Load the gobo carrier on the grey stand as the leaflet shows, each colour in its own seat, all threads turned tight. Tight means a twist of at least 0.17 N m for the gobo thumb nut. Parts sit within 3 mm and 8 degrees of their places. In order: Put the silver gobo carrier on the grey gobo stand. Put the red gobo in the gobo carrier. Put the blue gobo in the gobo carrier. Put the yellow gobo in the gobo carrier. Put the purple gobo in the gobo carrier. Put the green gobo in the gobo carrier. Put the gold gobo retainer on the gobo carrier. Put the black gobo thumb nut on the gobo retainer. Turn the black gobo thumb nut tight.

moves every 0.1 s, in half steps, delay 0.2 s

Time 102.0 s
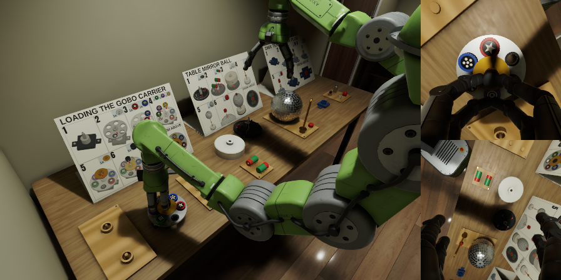C538 R551586456498600499409499541126t518426647i518574647m482574647r482426647e603544401 L464660375500600500501500400019t519518646i518483646m482495642r482507642e527614332

L513496512500606500500t499489496i500514495m500502500r500498500
L516498511500606500500t499491497i501511496m500499501r500501500
L516498509500606500500t499493497i501509497m500497501r500503501
L519498505502606501500t500495498i501506498m500495502r500505502
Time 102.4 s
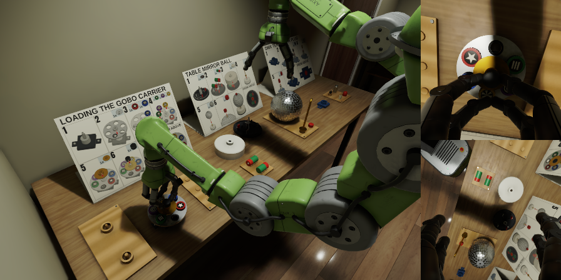C538 R551586456498600499409499541126t518426647i518574647m482574647r482426647e603544401 L466660378500600500428500430019t519518647i518483646m482494642r482507643e528612334

L520496502502606501500i501506499m500495502r500505502
L519498497500606500500i501506498
L518498495500606500500t500493498i501509497m500501500r500499500
L517498490500606500500i501510497m500502499r500497499
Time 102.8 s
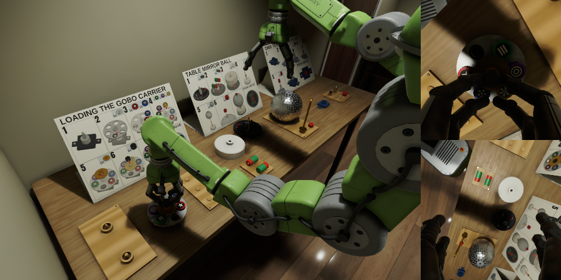C538 R551586456498600499409499541126t518426647i518574647m482574647r482426647e603544401 L469660379500600500400500503020t519518647i518482647m482490644r482512645e530610333

L516498488499606502500t499493498i501511496m500503499
L514498485500606500500i501510496m500501499r500499499
L511498484500600500500t499495498i501509497m500499500r500501500
L503498488499562502500t500496499i501507498m500497501r500503501
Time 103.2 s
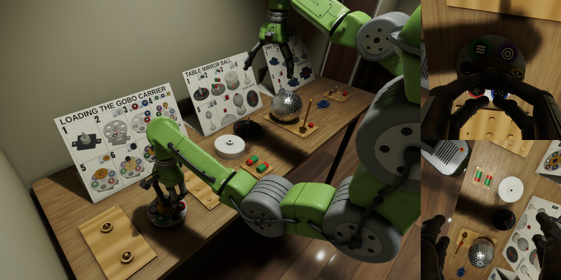C538 R551586456498600499409499541126t518426647i518574647m482574647r482426647e603544401 L473660378500600500433500574020t519518647i518481647m482491644r482511644e533609331

L502498494500522500500i501507498r500504501
Lt500495498i501508497m500499500r500501500
Lt500494498i501509497m500501500
Lt500491497i501513496m500506498r500494498
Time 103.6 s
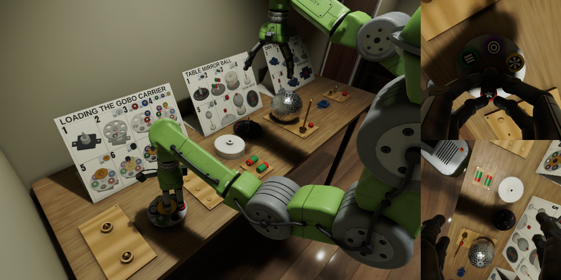C538 R551586456498600499409499541126t518426647i518574647m482574647r482426647e602544401 L474660376500600500475500597021t519518647i518481647m482489645r482512645e535608329

L502498499t500480491i501529487m500520490r500480490
L502498499500502500500t499469483i501543473m500533477r500466478
L502498499500504500500t499465478i501548466m500534474r500466475
L502498499500506500500t499464479i501548466r500466476
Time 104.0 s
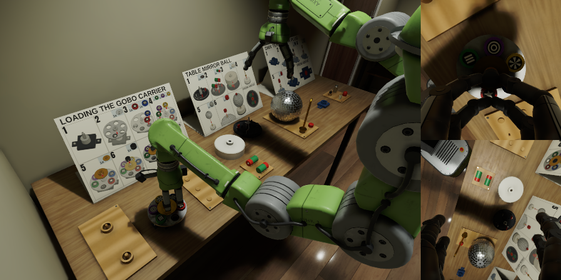C538 R551586456498600499409499541126t518426647i518574647m482574647r482426647e603544401 L474660376500600500475500597019t519517646i518482647m482495642r482506642e535608329

L503498497500510500500t500465479i501548466r500467476
L504496495500518500500i501549465
L504496493502534501500i501549466
L503498490501548502500i501549466
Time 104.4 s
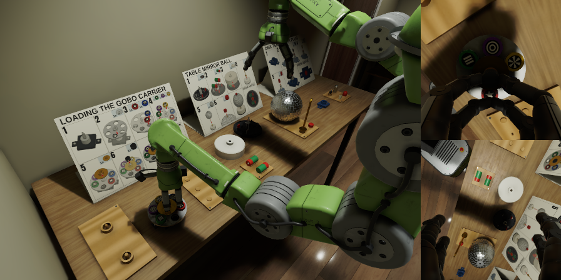C538 R551586456498600499409499541126t518426647i518574647m482574647r482426647e603544401 L474660376500600500481500598017t519516646i518483646m482496641r482505641e535608329

L501498490499554502500i501549465
L501496490500554500500i501549465
L499496489500554500500i501549465
L498496491500552500500i502548466
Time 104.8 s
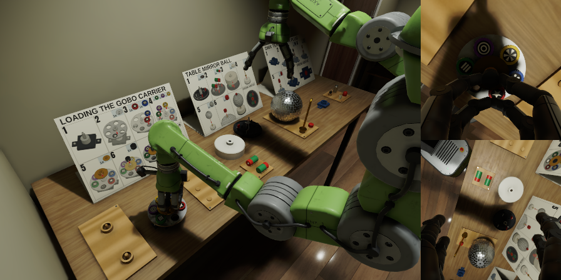C538 R551586456498600499409499541126t518426647i518574647m482574647r482426647e603544401 L474660374500600500516500599017t519516646i518483646m482496641r482505641e536607328

L497498495499532502500i502548466
L496498499501512502500i502548466
Li502548466e497480503
Li502548466
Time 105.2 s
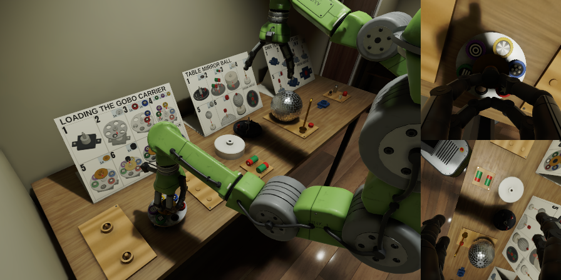C538 R551586456498600499409499541126t518426647i518574647m482574647r482426647e602544401 L474660372500600500544500590017t519516646i518483646m482496641r482505641e536606328

Li502548466
Lt499473486i502539477m500526483r500474483
Lt500490497i501515495m500510496r500490496
Lt500501500i500500501m500500501r500500501
Lt500501500i500499500m500499500r500501500
L498498499500500500500t500501499i500499499m500499499r500501499
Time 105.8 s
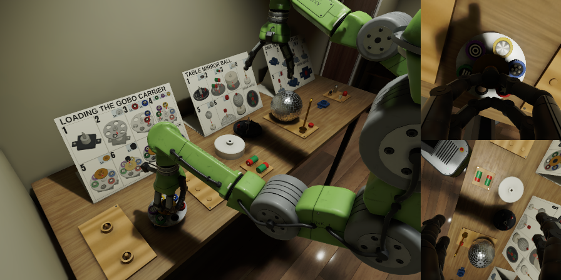C538 R551586456498600499409499541126t518426647i518574647m482574647r482426647e602544401 L474660372500600500544500590018t519516646i518483646m482496642r482506642e536605327

Lt500501499i500499499m500499499r500501499
Lt500505500i500496500m500493501r500507501
Lt500508500i500494500m500487503r500512503
Lt499507500i500496500m500486503r500513503
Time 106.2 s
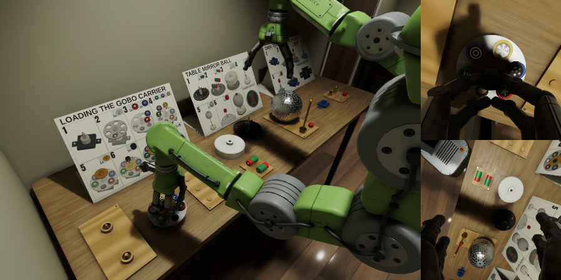C538 R551586456498600499409499541126t518426647i518574647m482574647r482426647e602544401 L473660373500600500544500590023t519519646i518480647m482493642r482508642e536605328

Lt499502500m500488503r500510503
Lr500507502
Lm500496501
hold
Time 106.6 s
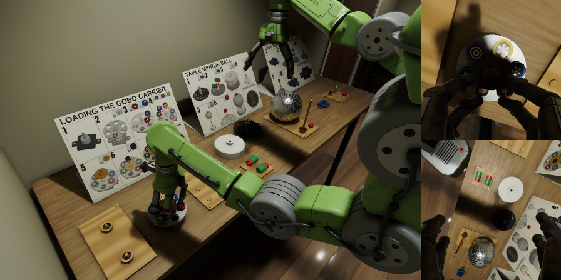C538 R551586456498600499409499541126t518426647i518574647m482574647r482426647e603544401 L473660372500600500544500590035t518527646i518475647m482480645r482521645e536605327

Lm500498500
Lr500501500
hold
L504498501500496500500
L504498501500488500500
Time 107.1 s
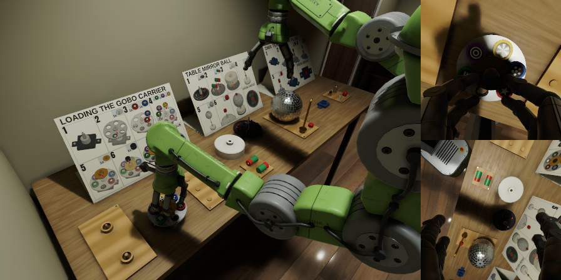C538 R551586456498600499409499541126t518426647i518574647m482574647r482426647e603544401 L473660372500600500544500590034t518525646i518475647m482475646r482525646e536605327

L505498505500460500500
L506498508500436500500
L505498505500454500500
L504498501500484500500
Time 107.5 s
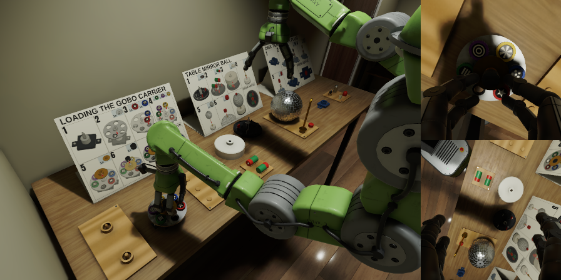C538 R551586456498600499409499541126t518426647i518574647m482574647r482426647e603544401 L474660374500600500524500597034t518525646i518475647m482475646r482525646e536605328

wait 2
Lt500496500i500505500m500504500r500495500
hold
Lt500496500i500505500m500504500
Lt500496500i500505500m500504500r500495500
